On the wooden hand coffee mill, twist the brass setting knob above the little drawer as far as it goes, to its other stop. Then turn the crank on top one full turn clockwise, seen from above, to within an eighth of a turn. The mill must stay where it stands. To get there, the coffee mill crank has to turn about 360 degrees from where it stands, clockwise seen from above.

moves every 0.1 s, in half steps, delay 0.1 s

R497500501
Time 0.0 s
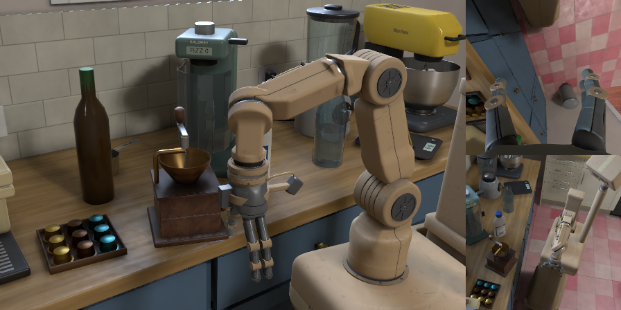C524 R505612418500600500539500408106t500437622i510562623m490562623e552548441

R498500503497502501500t500506500i500494500m500494500
R498498508495506502500t500512500i500489500m500489500
R496496511490512501500i500489500m500489500
R496496516483518502500t500510499i500490499m500490499
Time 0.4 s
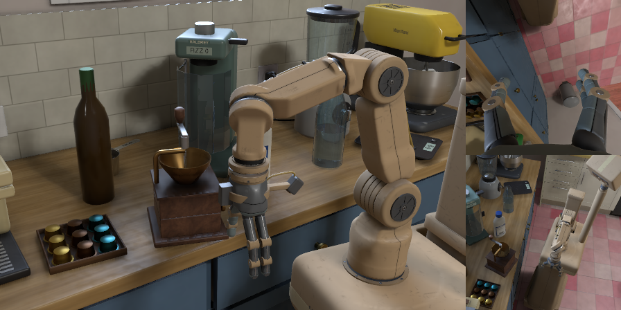C524 R505612418499600497536498407096t500444623i510555624m490555624e553547441

R494496522476524502500t500507499i500490499m500490499
R494494527472528505500t500506500i500489500m500489500
R495494529470532504500t500505500i500488500m500488500
R496494532470532504500t500506500i500487500m500487500
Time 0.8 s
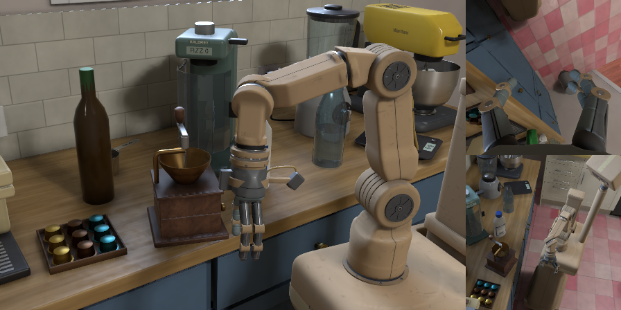C524 R504611423494598479518480404075t500453622i510543623m490543623e557546445

R496496535470530504500t500507500i500488500m500488500
R497498537470530504500t500508500i500488500m500488500
R495498541470532504500t500509500i500488500m500488500
R496500544470532504500t500509500i500488500m500488500
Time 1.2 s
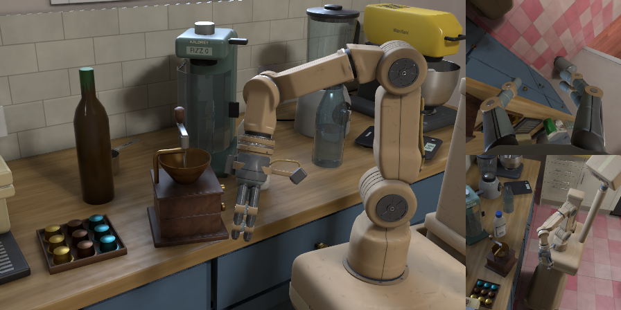C524 R503610430484590459497458409054t500461622i510529623m490529623e563545448

R499502547469530501500t500509500i500490500m500490500
R498504552469530501500t500511500i500495500m500495500
R497506554469530503500t500512500i500496500m500496500
R498510556469530503500t500512500
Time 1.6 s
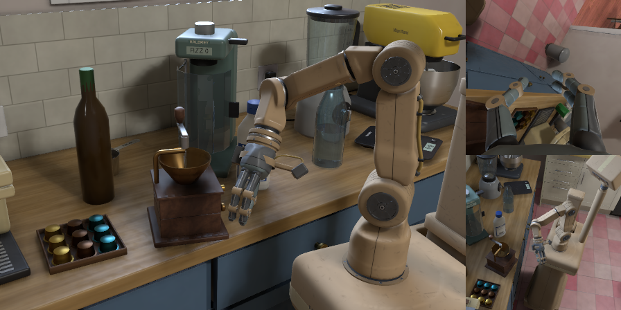C524 R503610440470578444478438425032t500472622i510519623m490519623e564545449

R500512562469530501500t500509498i500491498m500491498
R500514564469530501500t500502500i500499500m500499500
R499516564469530501500t500505499i500497499m500497499
R499518564469530501500t500500501i500503501m500503501
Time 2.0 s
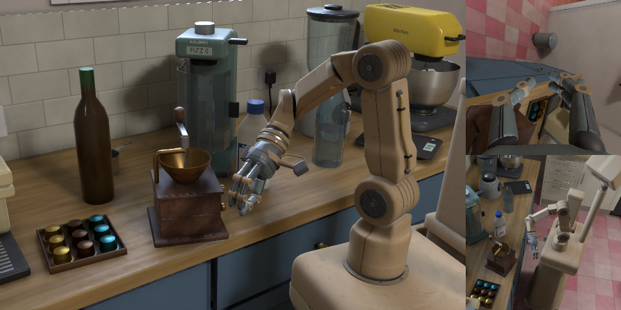C524 R503611452457564436467423445018t500482621i510514622m490514622e559546456

R499520564469530501500
R499522564469530501500
R498522561468530500500
R497522558468528500500
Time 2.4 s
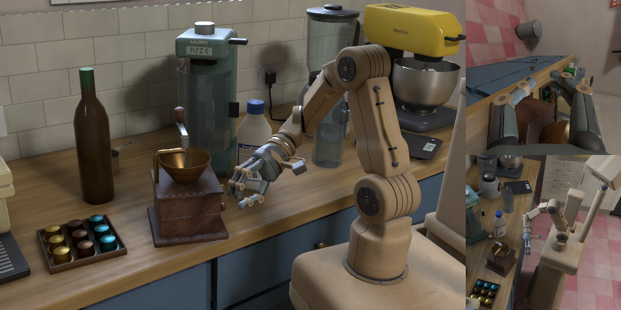C524 R503616467439545435458412478020t500482622i510516623m490516623e555551469

R495524557468528500500
R495524554468530500500
R496524553469530503500
R495522550469528503500
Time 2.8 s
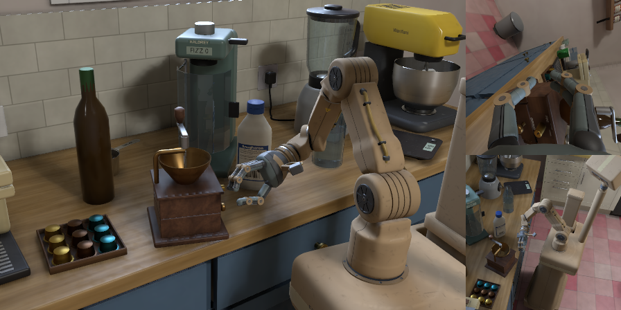C524 R503620480425528440458410510020t500482622i510516623m490516623e554560483

R494522547467528502500
R493522544467528502500
R493522544467528502500
R494522543467528502500
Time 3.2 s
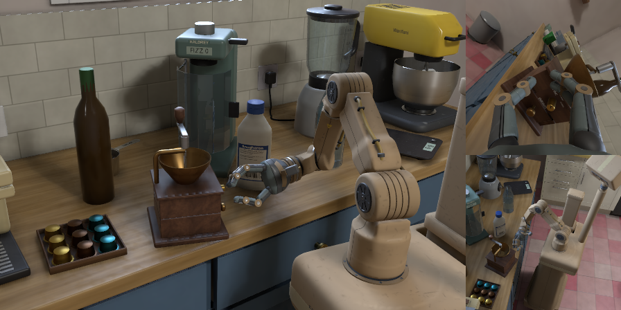C524 R502625491413512452466415540020t500482622i510516623m490516623e556569493

R494522540467528502500
R493522537467528502500
R492520535469526503500
R494518531471524502500
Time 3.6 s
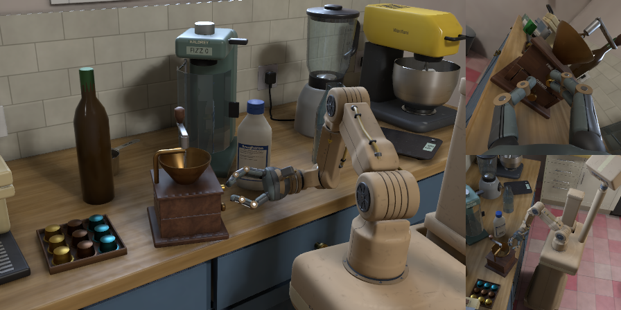C524 R501629499406501467477426564020t500482622i510516623m490516623e557578499

R494514522478518502500
R495508513486512501500
R496504507493506501500
hold
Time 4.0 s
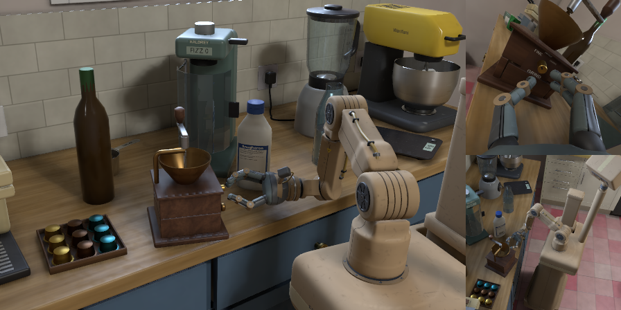C524 R500632505402494481488439578020t500482622i510516623m490516623e558583501

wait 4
R497500498
hold
R497500498
hold
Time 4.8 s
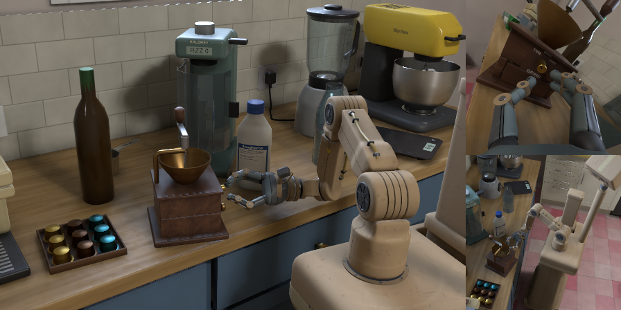C524 R500632505402494481488439579020t500482622i510516623m490516623e557584501

hold
R495500497
R491498492503500499500
R485496489504500500500
R481496489504500500500
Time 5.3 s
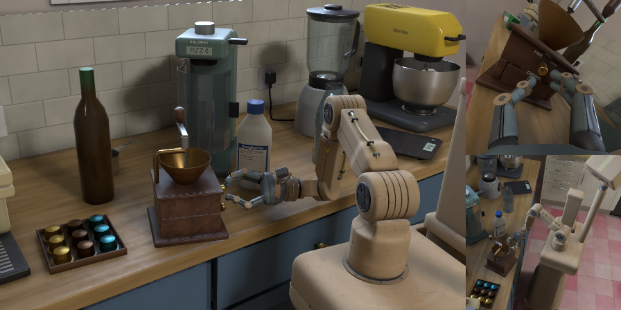C524 R499631504402494481488439578020t500482622i510516623m490516623e557583501

R480496491504500500500
R483498493504500500500
R489500496503500502500
R492500498
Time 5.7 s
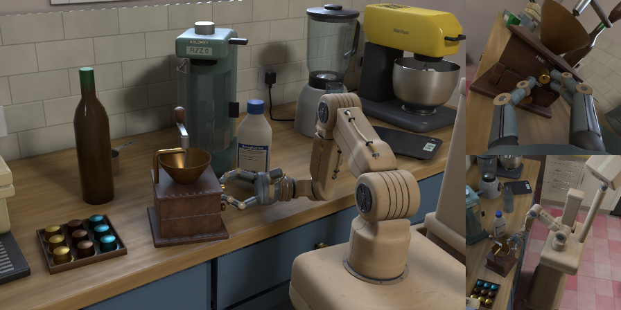C524 R495631502402495481489436576020t500482622i510516623m490516623e554582500

R495500497
R497500498
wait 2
R497500498t500505500i500495500m500495500
hold
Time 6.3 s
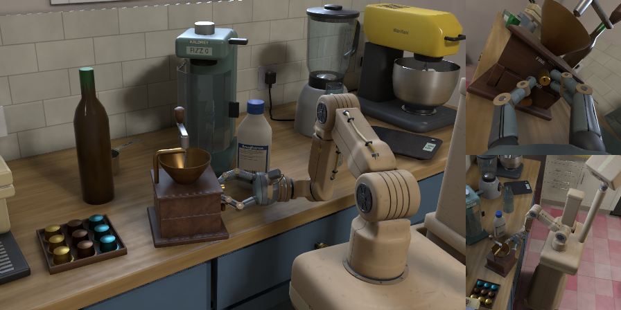C524 R494631502402494481489435575020t500482622i510516623m490516623e553582500

R496500500t500506500i500494500m500494500
Rt500506500i500499500m500494500
Rt500505500m500494500
Rt500500499m500494499
